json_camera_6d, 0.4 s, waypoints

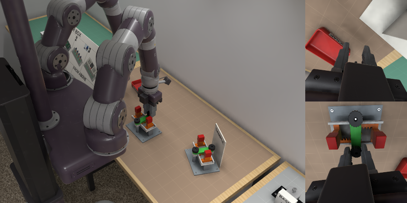R -12 46 1364, -1 76 65, -72 -46 52, 24. L -140 -118 1544, -2 76 65, -90 -29 32, 32. Base. Camera 1001, 1 -76 -65
{"right": {"position": [-0.012, 0.046, 1.364], "rotation": [-0.695, 0.457, -0.555, -0.719, -0.455, 0.525], "gripper": 0.024}, "left": {"position": [-0.140, -0.118, 1.544], "rotation": [-0.436, 0.579, -0.688, -0.900, -0.295, 0.322], "gripper": 0.032}, "base": [0.000, 0.000, 0.000]}

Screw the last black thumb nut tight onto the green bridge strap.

{"right": {"position": [-0.014, 0.050, 1.366], "rotation": [-0.962, 0.170, -0.214, -0.273, -0.621, 0.735], "gripper": 0.000}, "left": {"position": [-0.140, -0.118, 1.544], "rotation": [-0.436, 0.580, -0.688, -0.900, -0.295, 0.321], "gripper": 0.032}, "base": [0.000, 0.000, 0.000]}
